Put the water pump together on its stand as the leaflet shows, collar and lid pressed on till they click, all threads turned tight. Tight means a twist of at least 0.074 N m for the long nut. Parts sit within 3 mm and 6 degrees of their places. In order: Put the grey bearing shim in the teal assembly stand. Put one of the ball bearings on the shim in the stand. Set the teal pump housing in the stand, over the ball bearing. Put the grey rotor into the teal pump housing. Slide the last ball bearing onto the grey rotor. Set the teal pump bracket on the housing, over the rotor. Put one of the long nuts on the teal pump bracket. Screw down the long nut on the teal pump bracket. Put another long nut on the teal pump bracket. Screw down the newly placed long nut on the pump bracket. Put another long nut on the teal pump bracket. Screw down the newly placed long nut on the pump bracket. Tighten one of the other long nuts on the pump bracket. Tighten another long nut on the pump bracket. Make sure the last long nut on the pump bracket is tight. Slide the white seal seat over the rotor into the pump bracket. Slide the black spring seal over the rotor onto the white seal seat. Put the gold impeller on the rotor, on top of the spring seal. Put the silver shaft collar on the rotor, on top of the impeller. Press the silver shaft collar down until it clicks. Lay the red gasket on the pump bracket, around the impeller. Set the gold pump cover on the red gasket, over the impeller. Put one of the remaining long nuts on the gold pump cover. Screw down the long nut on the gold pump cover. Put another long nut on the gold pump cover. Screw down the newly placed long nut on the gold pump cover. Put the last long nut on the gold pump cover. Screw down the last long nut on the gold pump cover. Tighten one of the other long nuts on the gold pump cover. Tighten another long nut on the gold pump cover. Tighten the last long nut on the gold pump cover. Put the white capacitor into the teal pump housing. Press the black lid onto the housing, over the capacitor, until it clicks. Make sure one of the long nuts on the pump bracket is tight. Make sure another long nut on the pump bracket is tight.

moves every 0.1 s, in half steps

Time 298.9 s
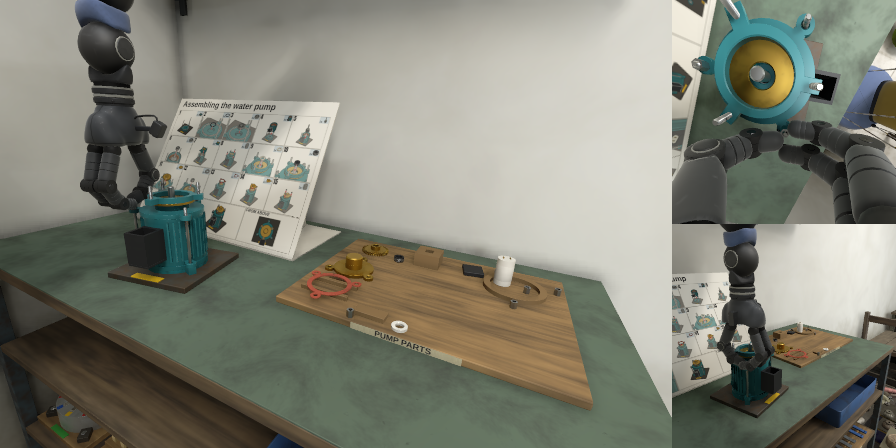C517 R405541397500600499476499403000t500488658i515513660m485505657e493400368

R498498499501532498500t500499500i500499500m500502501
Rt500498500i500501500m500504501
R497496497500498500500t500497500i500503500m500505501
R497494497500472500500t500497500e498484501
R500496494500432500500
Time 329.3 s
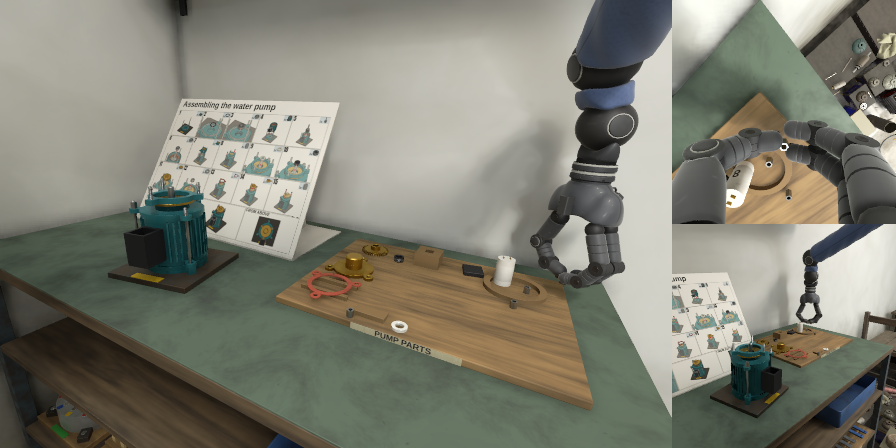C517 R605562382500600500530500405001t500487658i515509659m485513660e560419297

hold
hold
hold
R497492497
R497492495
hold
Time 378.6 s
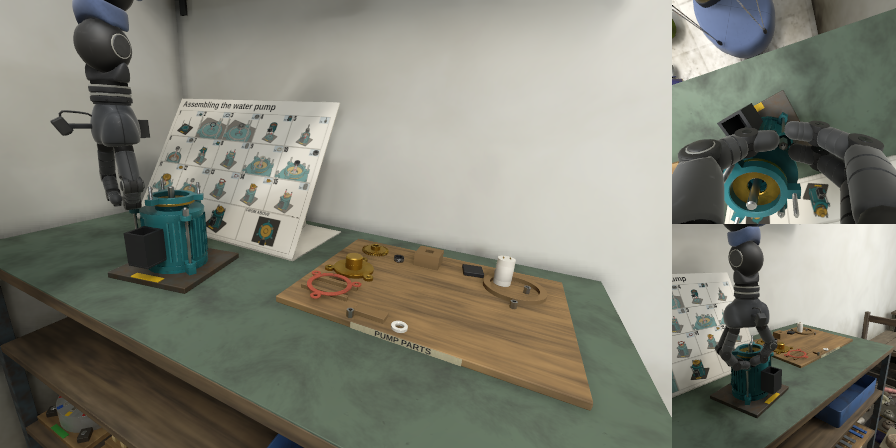C517 R406540394500600501432500573008t500483659i515511657m485516661e498410366

Ri500504502
R498498499500500500500
hold
Ri500501501
R497498497500508500500
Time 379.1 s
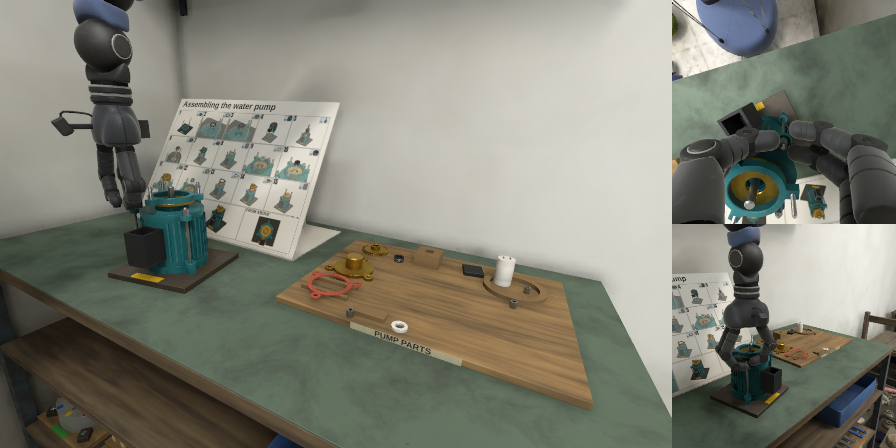C517 R406541394500600500432500573009t500484659i515515660m485515660e498410366

R496498501500540500500
R495496503500574500500e506524495
R495496503500560500500
R496498499500526500500
hold
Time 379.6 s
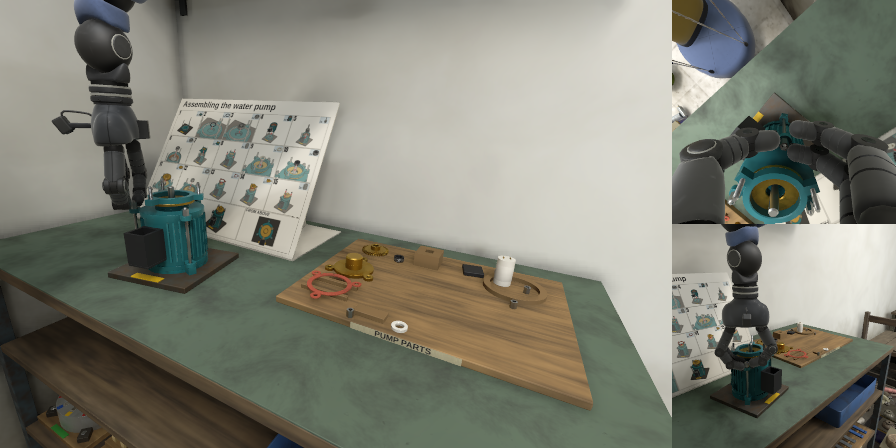C517 R405541395500600500466500594009t500484659i515515660m485515660e499413365

hold
R498500501
Rt500505500i500496500m500495500
Ri500495500
R496498499t500505500i500495500m500495500
Rt500499499i500495500m500500499
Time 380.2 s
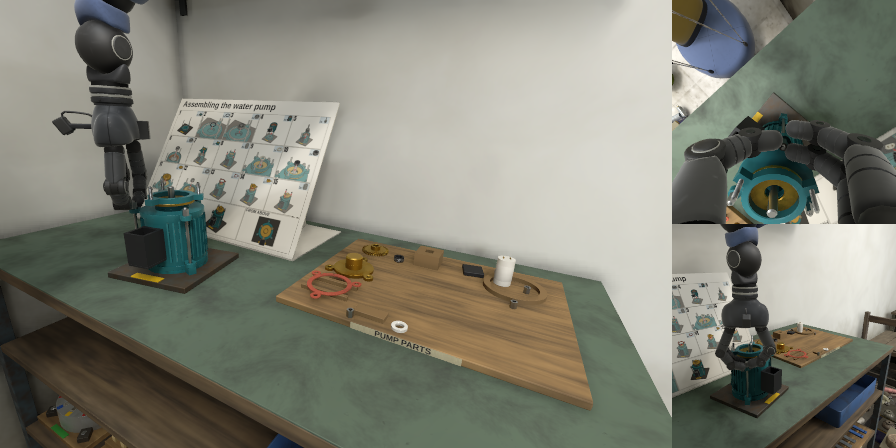C517 R405541395500600500465500594002t500487660i515511660m485512661e499414365

Rt500504497i500498499m500496498
Rt500512492i500492495m500489494
Rt500518488i500488492m500484491
Rt500519486i500489492m500483490
R498498501500502500500t500520485i500492495m500481488
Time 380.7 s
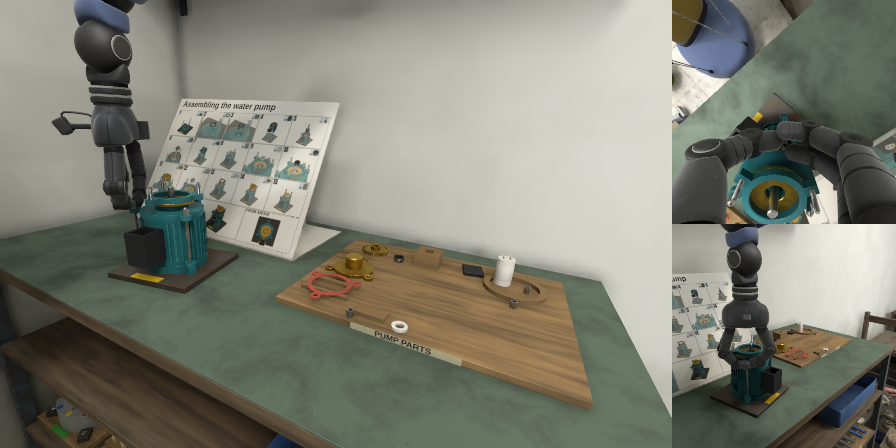C517 R405541395500600500465500594000t500488659i515501655m485513661e499414365

R497498503500520500500i500494496
R497498503500538500500t500522485i500493496m500479488
R496498505500546500500e501514498
R499498504501546498500
R499498504501528498500t500522484i500492495m500477487
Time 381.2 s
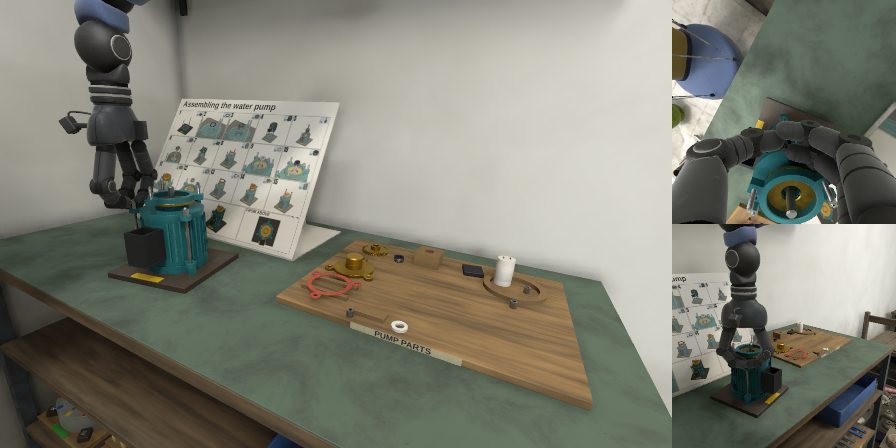C517 R405541396500600500499500600000t500489659i515501656m485513661e499416365

Rt500517488i500494496m500482490
Rt500506496i500498498m500494497
R500500500500498500500t500499500i500501500m500501500
R500498500500496500500t500498500i500502500m500502500
R498496499500490500500t500497500i500504500m500504500
R499496496500456500500t500496500i500505500m500505500e502486501
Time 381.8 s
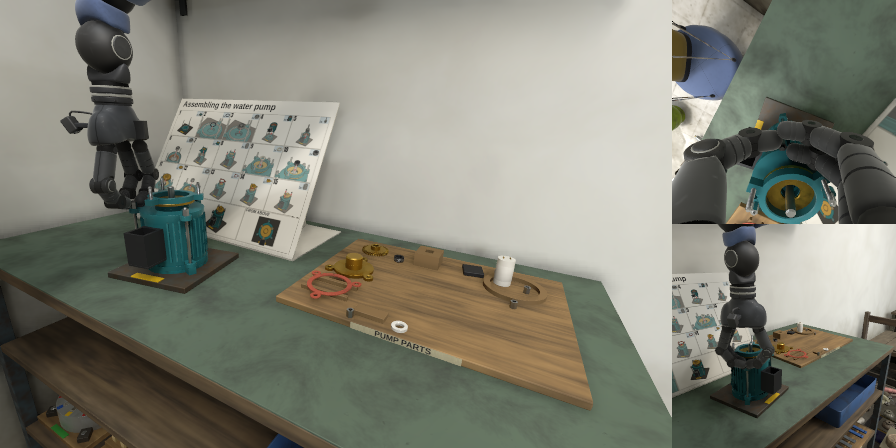C517 R405541396500600500496500600000t500486660i515503656m485515661e499416365

R498496491500422500500t500496499i500509502m500502499
R501496490500406500500i500509503m500499499e497472503
R500496492500410500500t500499499i500507503e499474502
R500498494500444500500t500501499i500505502e504484499
R499498498500480500500i500503502
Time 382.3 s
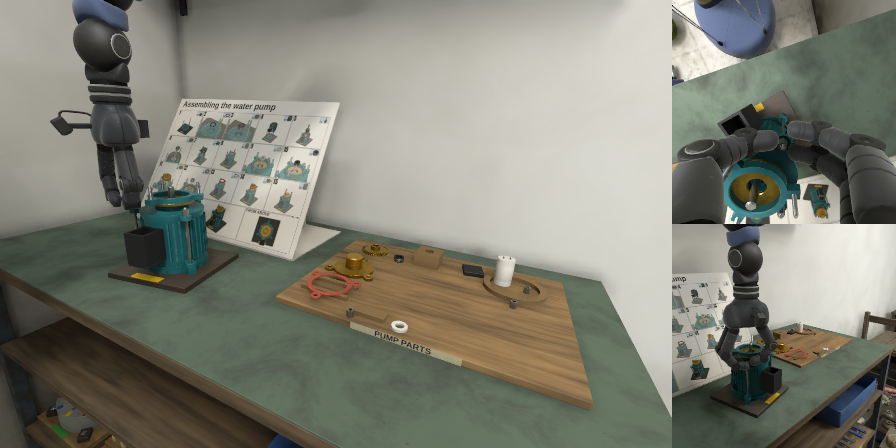C517 R405541394500600500432500573009t500482659i515513659m485516661e498410366

Rt500501500
R499498498
hold
hold
R497498497
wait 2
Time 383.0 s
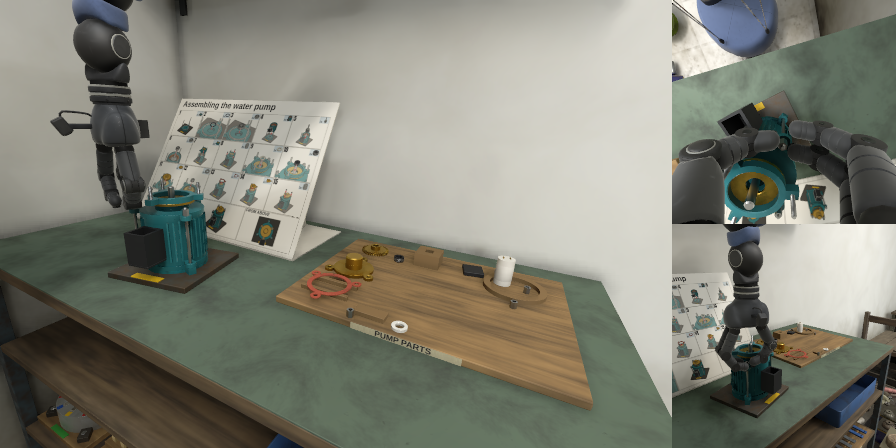C517 R406541394500600500431500573009t500483659i515515660m485516661e498410366

R499498498
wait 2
R499500498
Rt500504500i500496500m500495500
R498500499t500505500i500495500
Rt500505500i500495500m500499500
Rt500499500i500495500m500501499
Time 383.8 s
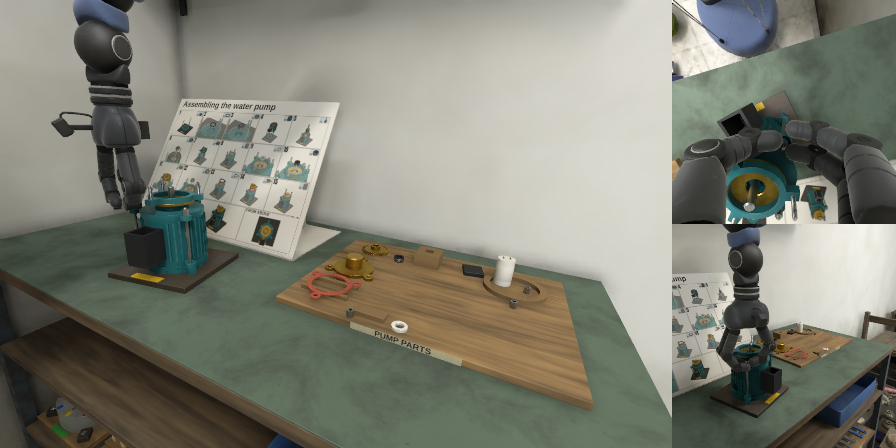C517 R406541394500600500431500573002t500487659i515511660m485513661e498410366

Rt500503497i500498498m500495497
Rt500511493i500493495m500488494
Rt500518488i500488491m500482490
Rt500518488i500489493
R496498499500504500500m500482490
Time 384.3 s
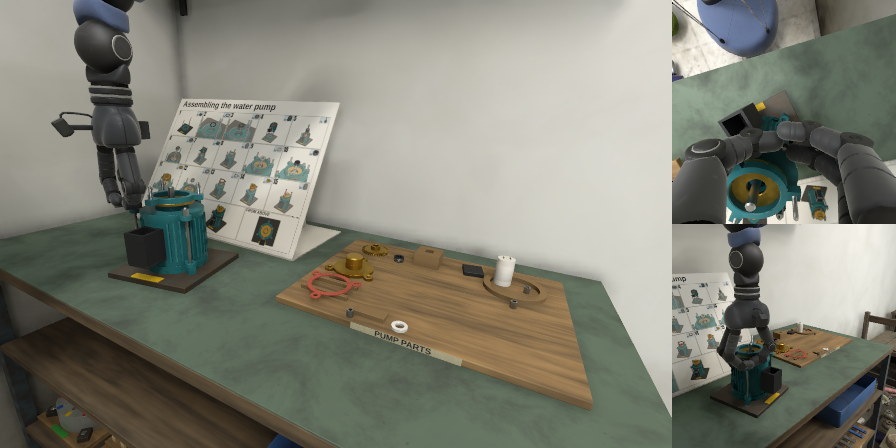C517 R406541394500600500431500573000t500488658i515501655m485513660e498410366

R496498501500526500500t500518487m500480489
R493498502500550500500t500520486i500492496m500478488
R493498504500562500500e506522495
R494498505502560501500
R495498503502536501500
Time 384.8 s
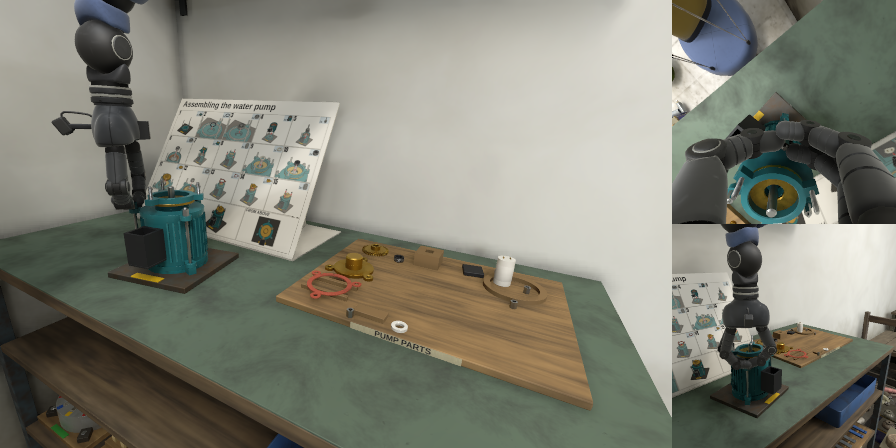C517 R405541395500600500466500594000t500489658i515500656m485514661e499414365

Rt500516490i500494496m500482491
R496498501500500500500t500506497i500498499m500493498
R496498501500498500500t500499500i500501500m500501500
R496498501500496500500t500498500i500502500m500502500
R496496499500498500500t500497500i500504500m500504500
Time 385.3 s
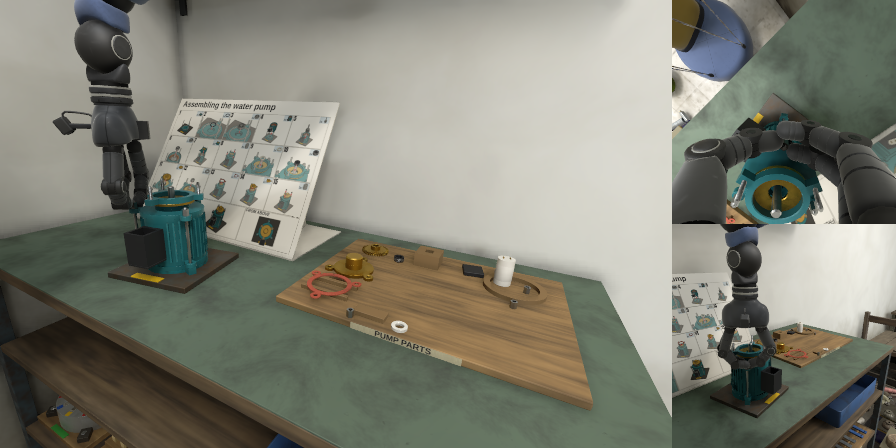C517 R405541395500600500469500595000t500487659i515501656m485515662e499414365

R498496499500512500500t500496500i500505500m500504500
R498496501500522500500t500496499i500510502m500502499e502502499
R498498499500518500500t500498500i500509503m500498499
Ri500507503
Ri500504502m500498499
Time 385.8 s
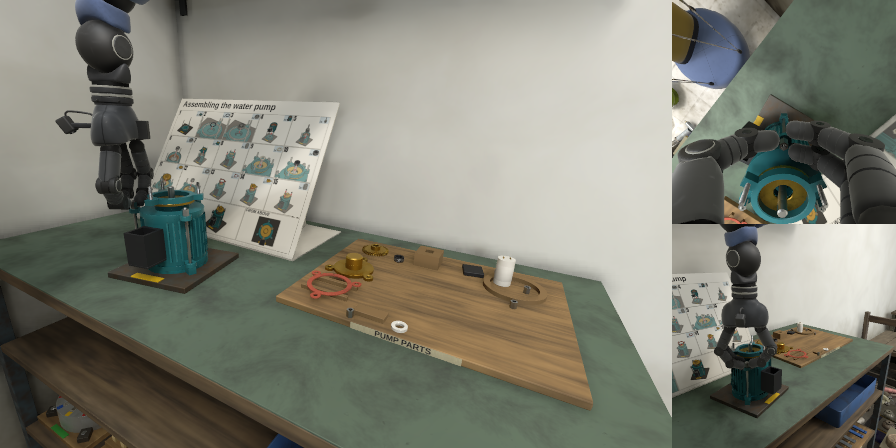C517 R405541395500600500481500598008t500483659i515512658m485516661e499415365

hold
Ri500502501
hold
R498496499
R498496501
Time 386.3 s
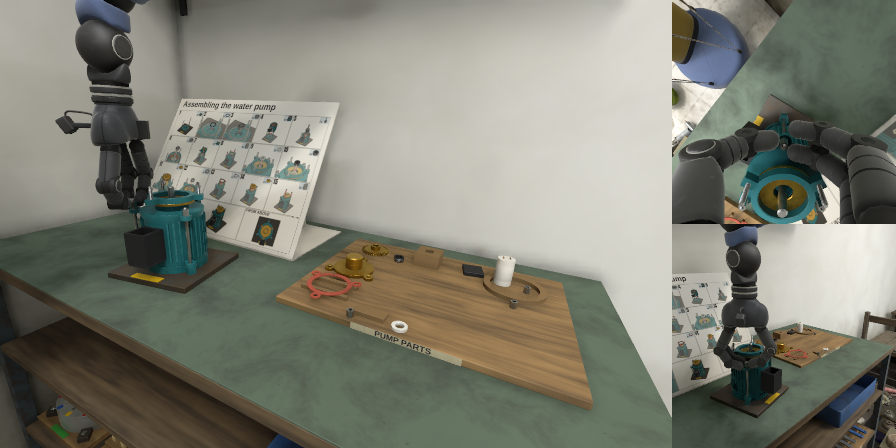C517 R405541395500600500480500598009t500483659i515515660m485515660e499414365

hold
hold
hold
R498498493500468500500
R498498491500438500500
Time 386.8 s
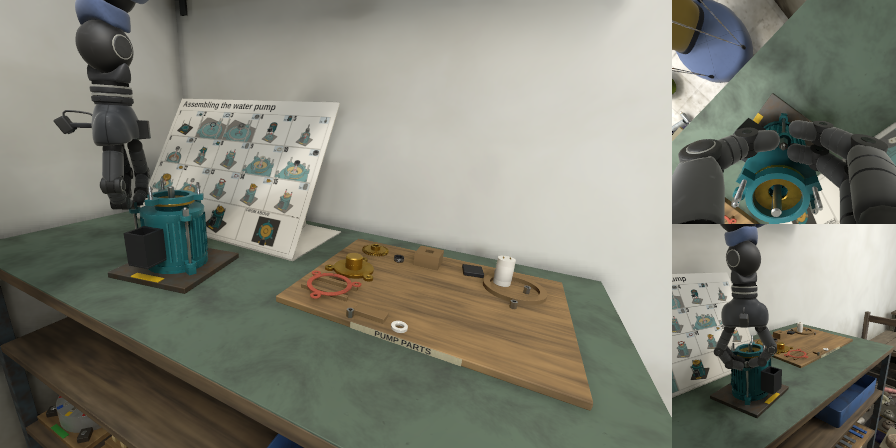C517 R405541395500600500465500594009t500483659i515515660m485515660e499414365

R498498491500428500500e497476503
R500498494500432500500
R499498496500456500500
hold
hold
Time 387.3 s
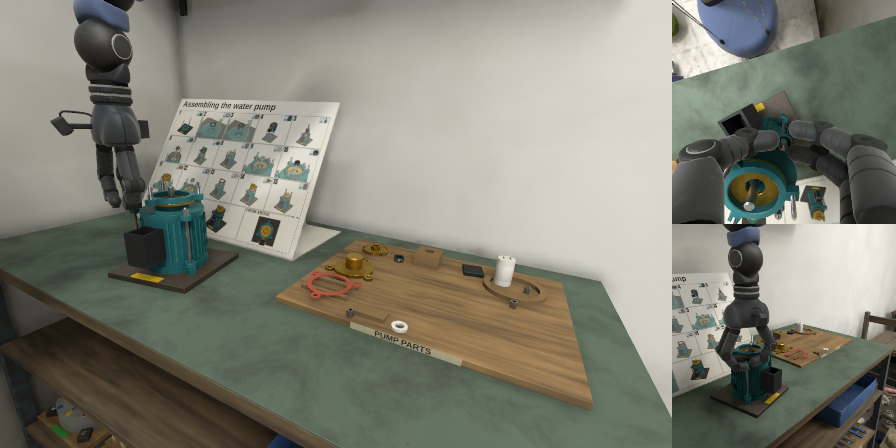C517 R405541394500600500431500573009t500483659i515515660m485515660e499410366

hold
R499498498
R501500498t500505500i500496500m500496500
Rt500506500i500495500m500495500
Ri500495500m500498500
Rt500504499i500495500m500501499
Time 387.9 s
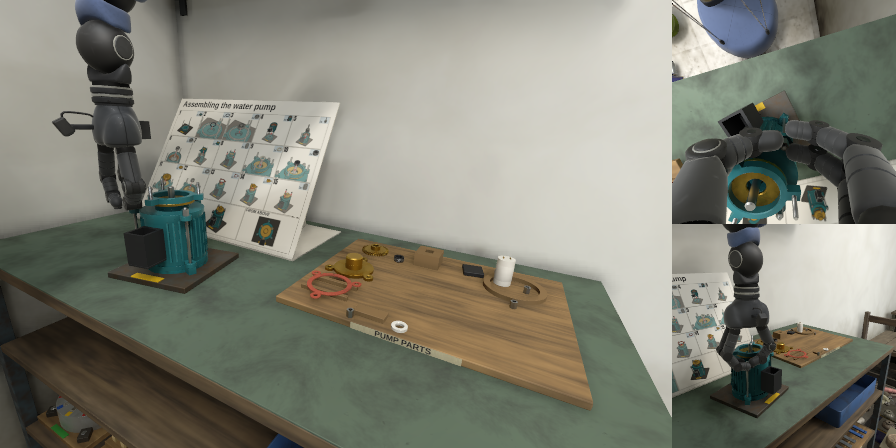C517 R406541394500600500431500573001t500488659i515510660m485514661e499410366

Rt500503498i500498499m500496498
R496498499t500510492i500493495m500489494
Rt500513490i500491493m500485492
Rt500510492i500495496m500488494
R496498499500504500500t500511492i500498499m500487494
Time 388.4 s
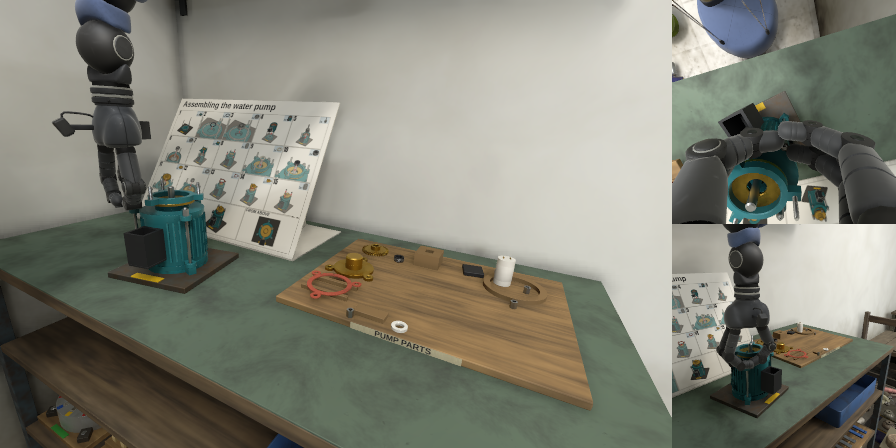C517 R406541394499600500432500573000t500489659i515503655m485514660e499410365

R496498501501526498500t500513491i500497499m500485493
R495498503501548498500t500515490i500495498m500483492
R494498505500560500500t500513491i500497499m500485493e503518497
R494498505502562501500t500515490i500496498m500484491
R496498505502562501500t500517488i500495497m500482490
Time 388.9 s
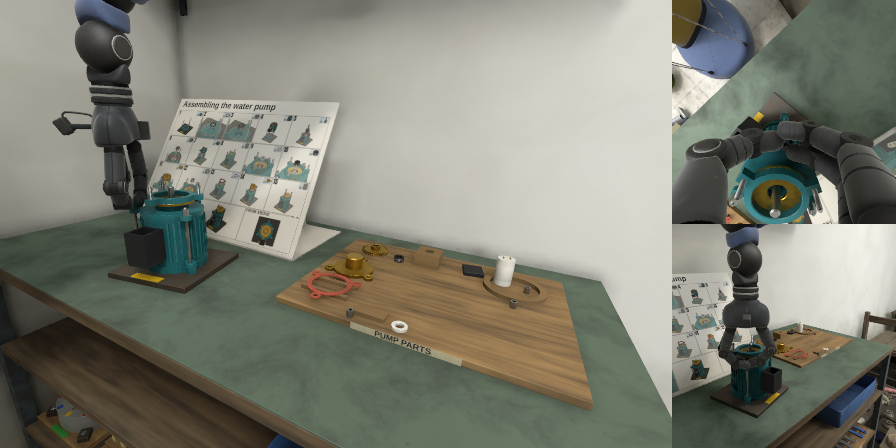C517 R405541395500600500472500596000t500489659i515502656m485514661e499414365

R496498505500558500500t500519486i500493495m500481488
R494498505500536500500t500520485i500493495m500480488
Rt500515489i500495496m500484491
R495498503500500500500t500505497i500498499m500494498
R498498501500498500500t500499500i500501500m500501500
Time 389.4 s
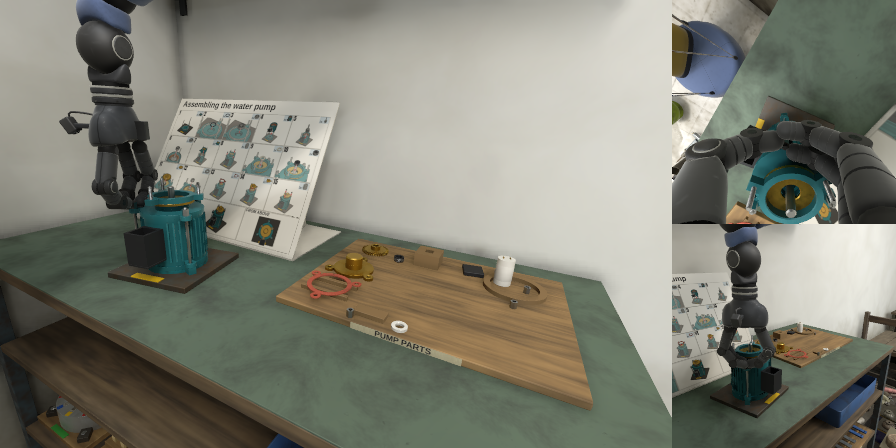C517 R405541395500600500493500600000t500488659i515501656m485514661e500417364

R498496501500496500500t500498500i500503500m500502500
R496494501500492500500t500497500i500504500m500504500e499490502
R497496497500480500500t500496500i500505500m500505500
R499496496500468500500m500502500
R499496496500476500500i500504501m500499500
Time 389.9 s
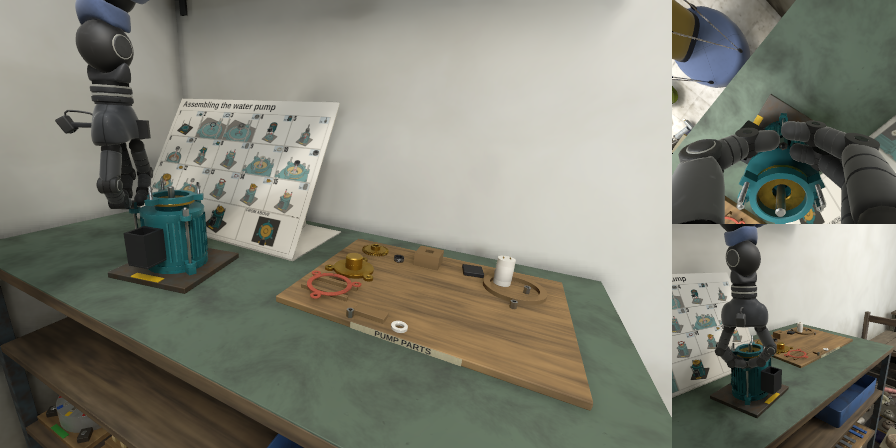C517 R405540395500600500479500598006t500483659i515506656m485518661e500414365

Ri500506503
Ri500506503m500498499
Ri500505503m500498499
Ri500504502
R497500497500492500500
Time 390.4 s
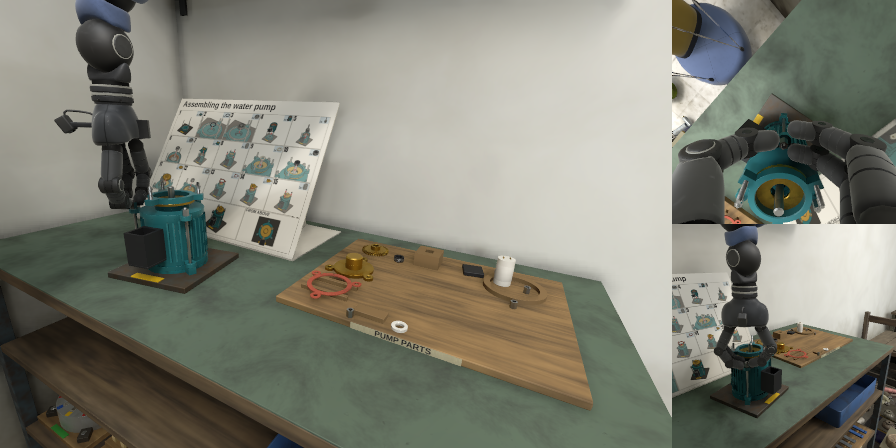C517 R405540395500600500474500597009t500483659i515514659m485515660e500414365

R497502497500486500500t500505500i500497501m500495500
R497502497501490498500t500506500m500495500
Ri500495500m500499500
Rt500499499i500495499
Rt500507495i500495497m500492496
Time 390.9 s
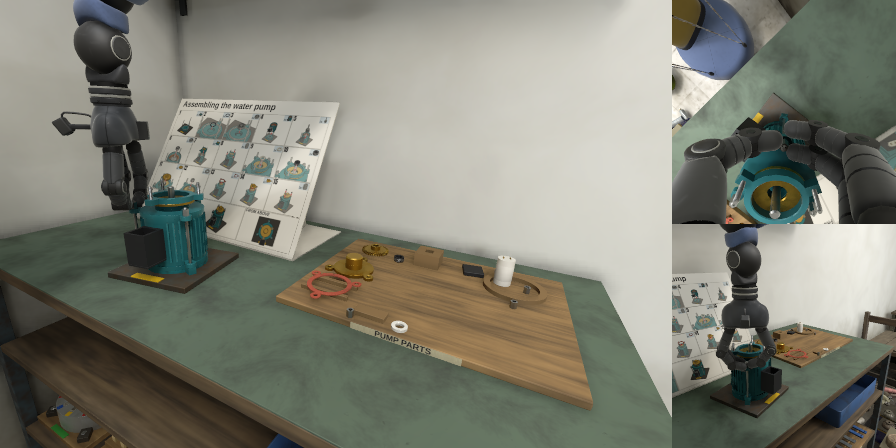C517 R405541395500600500469500595002t500487659i515508660m485514661e499414365

Rt500513491i500491494m500487493
R498498499500504500500t500511494i500494496m500488494
R498498501502524501500t500511494i500496498m500487494
R497498503502544501500t500512493i500497499m500486493e506514495
R498498501500532500500t500515491i500496498m500484492
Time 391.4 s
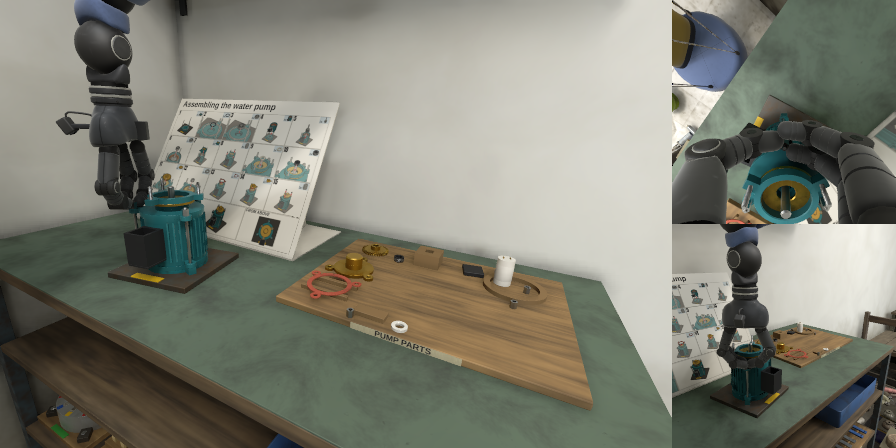C517 R405541395500600500488500599000t500488659i515502656m485513661e500415365

Rt500512492m500487493
Rt500504498i500499500m500495498
R496498501500498500500t500499500i500502500m500501500
R496498499t500498500i500503500m500502500
R497496497500494500500t500497500i500504500m500504500
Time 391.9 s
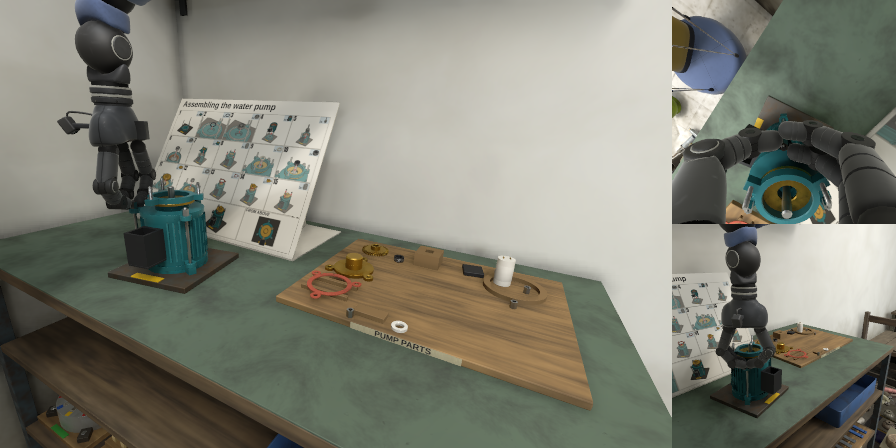C517 R405541395500600500488500599000t500486659i515504656m485515661e499416365

R499496496500480500500t500497499i500504500
R499496496500468500500
R499498496500476500500t500499500i500506502m500499499
Ri500507503m500498499
Ri500506503
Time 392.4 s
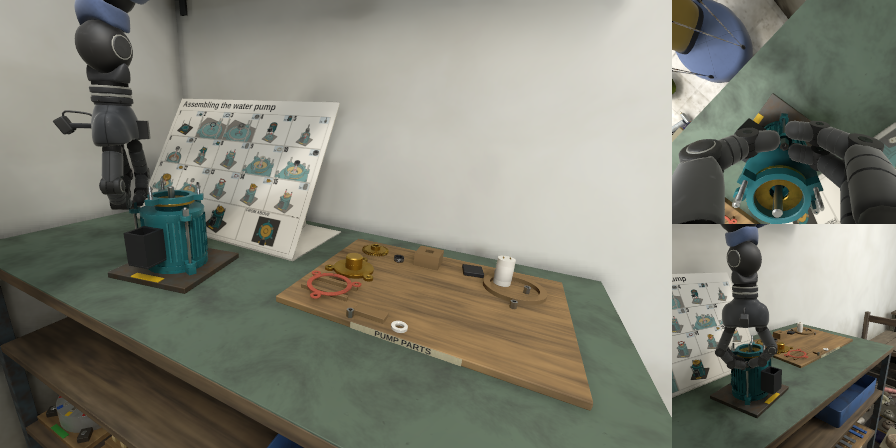C517 R405541395500600500472500596007t500484659i515512658m485516661e500415365

Ri500504502
Rt500497500i500505502m500502500
R498496499i500504501
R500490500500496500500
R507468498500480500500e507470498
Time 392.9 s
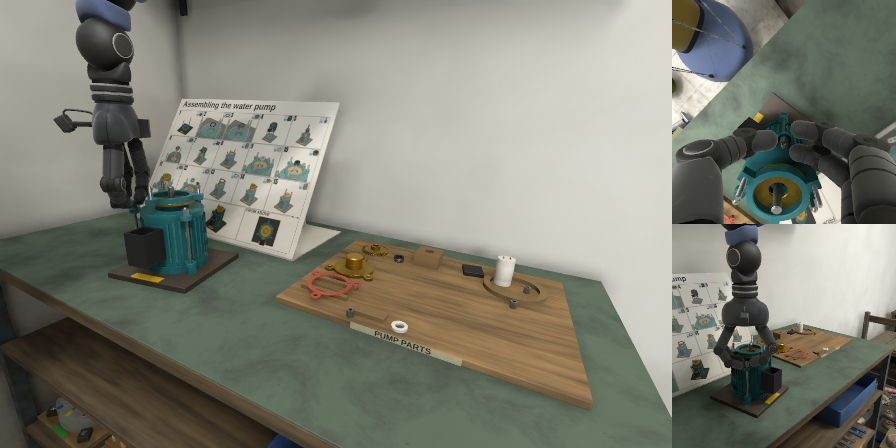C517 R406539395500600500469500595014t500481659i515517660m485518661e500414365

R516446494500458500500
R528436491500432500500
R537440488500414500500e538440478
R541452487500406500500e532440478
R541466487499406498500
